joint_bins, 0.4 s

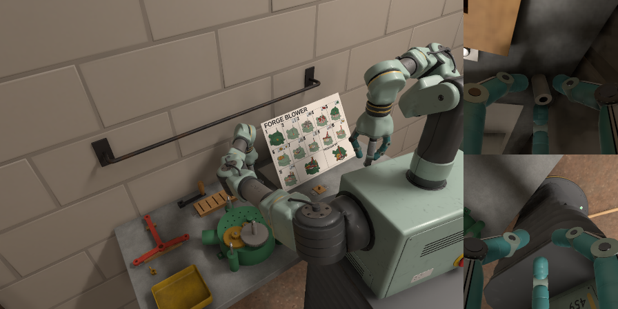R joints 112 24 -70 135 -95 117 55, 264 -81 320, 0 0 -100, -93 -37 0, 29, tips 0 -23 146, 20 11 146, -20 11 146. L joints 73 16 -74 50 -138 85 70, 702 144 27, 26 -9 -96, 46 89 4, 32, tips 0 23 146, 21 -12 146, -21 -12 147. Torso joints 273. Base. Camera -287 462 876, 78 -20 -59, -31 -94 -10

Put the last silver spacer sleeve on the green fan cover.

128 128 128 128 128 128 128 52 128 128 128 128 128 128 128 128 128 128 128 128 128 128 128 128 30 128 124 128 123 131 128 133 131 128 128 128 128 128
